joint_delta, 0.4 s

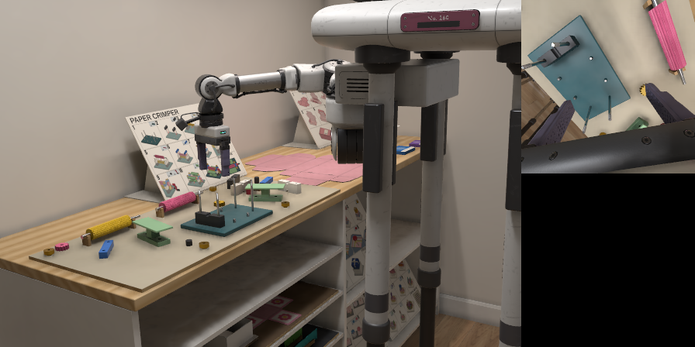R joints 62 107 -85 113 -72 88 -19, 680 -20 1007, 0 0 -100, 95 -32 0, 104. Torso joints 642. Base. Camera -369 1233 1381, 56 -79 -23, -82 -57 -4

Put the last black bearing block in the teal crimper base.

R530486461387476498500500 B500500500
